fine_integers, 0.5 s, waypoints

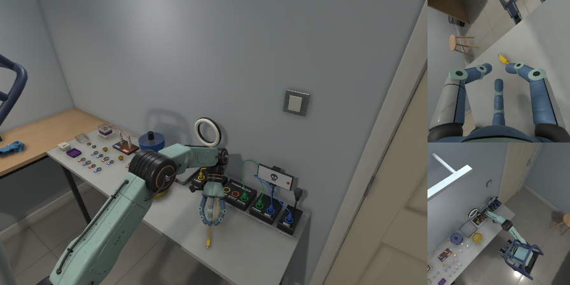R 443 -80 73, -64 -32 -70, 62 31 -72, 29, tips 0 -23 146, 20 11 147, -19 11 147. Base. Camera -34 -437 818, 68 49 -54, 58 -82 -1
44272,-8034,7320,-13487,-21864,9241,2902,0,-2272,14649,1963,1132,14651,-1905,1130,14664,0,0,0

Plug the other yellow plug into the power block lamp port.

40724,-9601,2522,-12756,-21362,10297,2887,0,-2269,14645,1888,1096,14656,-1911,1140,14660,-5,7,3
